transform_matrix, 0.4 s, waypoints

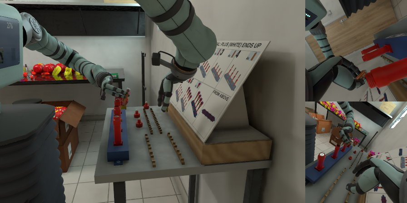R 520 -70 932, -24 1 -97, 4 100 0, 30, tips 13 18 105, 18 60 105, 4 61 105. L 416 92 926, 83 -47 -30, 41 88 -25, 11, tips 13 -26 104, 18 -49 105, 3 -50 105. Base. Camera 405 -629 1107, 14 95 -28, 99 -15 0
right matrix: -0.971 0.045 -0.236 0.520 0.044 0.999 0.008 -0.070 0.236 -0.003 -0.972 0.932; gripper: 0.030; thumb: 0.013 0.018 0.105; index: 0.018 0.060 0.105; middle: 0.004 0.061 0.105
left matrix: -0.384 0.409 0.828 0.416 -0.083 0.877 -0.472 0.092 -0.920 -0.250 -0.303 0.926; gripper: 0.011; thumb: 0.013 -0.026 0.104; index: 0.018 -0.049 0.105; middle: 0.003 -0.050 0.105
base: 0.000 0.000 0.000

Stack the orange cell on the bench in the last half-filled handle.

right matrix: -0.971 0.045 -0.236 0.519 0.044 0.999 0.009 -0.070 0.236 -0.002 -0.972 0.932; thumb: 0.013 0.017 0.105; middle: 0.004 0.060 0.105
left matrix: -0.038 0.600 0.799 0.387 -0.025 0.799 -0.601 0.057 -0.999 -0.043 -0.015 0.933; gripper: 0.000; thumb: 0.013 -0.031 0.103; index: 0.018 -0.046 0.104; middle: 0.003 -0.049 0.105
